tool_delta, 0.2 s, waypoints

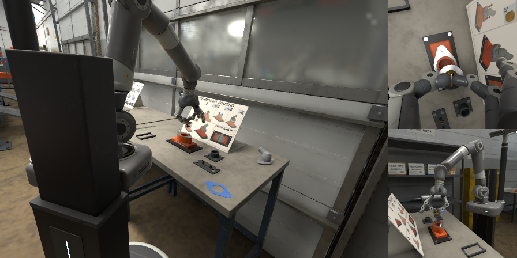R -16 278 981, 0 96 28, 88 -13 46, 1, tips 0 -15 157, 30 95 177, 0 9 159, -30 95 176. Base. Camera 435, 3 31 95, 100 -8 0

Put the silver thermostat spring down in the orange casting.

R501486546513509479499t500505498i500500500m500492496r500501500 B500500500
